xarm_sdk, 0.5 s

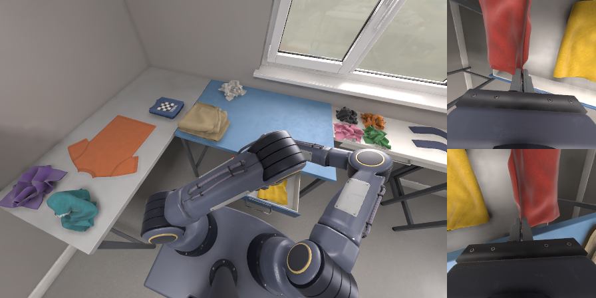R 493 -12 787, -3 34 -94, 2 94 34, 3. L 358 -13 786, 9 34 -94, 3 -94 -34, 4. Base. Camera 41 21 1555, 53 18 -83, 32 -95 0
right.set_servo_cartesian([493.3, -12.5, 787.1, 160.4, -2.3, 179.6])
right.set_gripper_position(25)
left.set_servo_cartesian([357.7, -13.3, 786.4, -160.2, -5.1, -0.2])
left.set_gripper_position(27)
base.move(0.0, 0.0, 0.0)

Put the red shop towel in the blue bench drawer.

right.set_servo_cartesian([493.5, -21.8, 762.4, 157.9, -1.8, 179.5])
right.set_gripper_position(5)
left.set_servo_cartesian([357.7, -22.3, 761.8, -158.3, -5.2, -0.4])
left.set_gripper_position(44)
base.move(0.1, -0.1, 0.0)
